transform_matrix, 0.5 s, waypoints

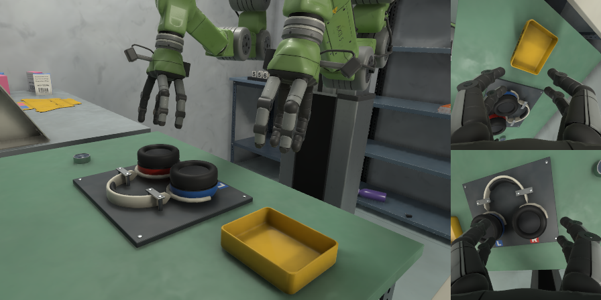R 532 -6 985, 26 11 -96, -16 -97 -16, 115, tips 18 -66 146, 18 65 147, -18 65 147, -18 -65 147. L 504 310 1009, 26 5 -96, 87 42 26, 70, tips 18 44 147, 18 -43 147, -18 -43 147, -18 43 147. Base. Camera 886 617 1152, -63 -71 -32, -76 65 3
right matrix: 0.952 -0.161 0.262 0.532 -0.196 -0.974 0.114 -0.006 0.237 -0.160 -0.958 0.985; gripper: 0.115; thumb: 0.018 -0.066 0.146; index: 0.018 0.065 0.147; middle: -0.018 0.065 0.147; ring: -0.018 -0.065 0.147
left matrix: -0.416 0.871 0.263 0.504 0.907 0.417 0.053 0.310 -0.064 0.260 -0.963 1.009; gripper: 0.070; thumb: 0.018 0.044 0.147; index: 0.018 -0.043 0.147; middle: -0.018 -0.043 0.147; ring: -0.018 0.043 0.147
base: 0.000 0.000 0.000

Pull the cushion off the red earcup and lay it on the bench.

right matrix: 0.869 0.401 0.288 0.518 0.382 -0.916 0.124 -0.006 0.314 0.003 -0.949 0.974; index: 0.018 0.066 0.147; middle: -0.018 0.066 0.147; ring: -0.018 -0.066 0.147
left matrix: 0.037 0.955 0.294 0.521 0.997 -0.054 0.051 0.283 0.065 0.292 -0.954 1.005; thumb: 0.018 0.043 0.147
